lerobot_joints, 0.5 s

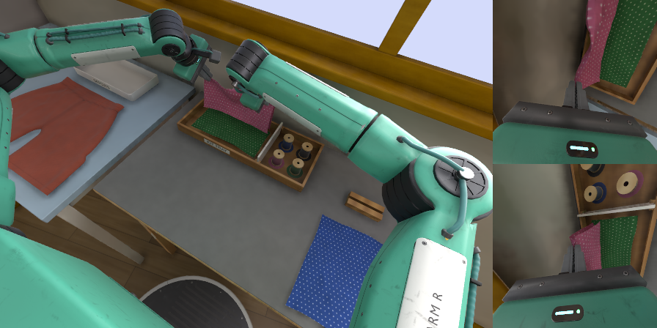R joints 100 3 -92 80 -115 83 -10, 691 107 174, 58 -1 -82, -82 1 -58, 2. L joints 98 56 -91 104 70 -71 -41, 691 313 170, 57 -2 -82, -82 3 -57, 2. Torso joints 516. Base. Camera 203 -83 609, 51 24 -83, 51 -86 6
{"right_j1.pos": 99.6, "right_j2.pos": 2.8, "right_j3.pos": -92.1, "right_j4.pos": 79.9, "right_j5.pos": -115.0, "right_j6.pos": 82.8, "right_j7.pos": -9.9, "right_grip.pos": 2, "left_j1.pos": 98.2, "left_j2.pos": 56.5, "left_j3.pos": -90.6, "left_j4.pos": 103.6, "left_j5.pos": 70.4, "left_j6.pos": -71.0, "left_j7.pos": -41.4, "left_grip.pos": 2, "t1.pos": 515.8, "forward.pos": 0.0, "left.pos": 0.0, "turn_left.pos": 0.0}

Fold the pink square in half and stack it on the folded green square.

{"right_j1.pos": 96.0, "right_j2.pos": 1.8, "right_j3.pos": -93.7, "right_j4.pos": 76.7, "right_j5.pos": -115.4, "right_j6.pos": 80.5, "right_j7.pos": -11.1, "right_grip.pos": 0, "left_j1.pos": 95.5, "left_j2.pos": 55.1, "left_j3.pos": -93.1, "left_j4.pos": 100.7, "left_j5.pos": 70.1, "left_j6.pos": -68.1, "left_j7.pos": -41.8, "left_grip.pos": 4, "t1.pos": 516.4, "forward.pos": 0.0, "left.pos": -0.1, "turn_left.pos": 0.0}
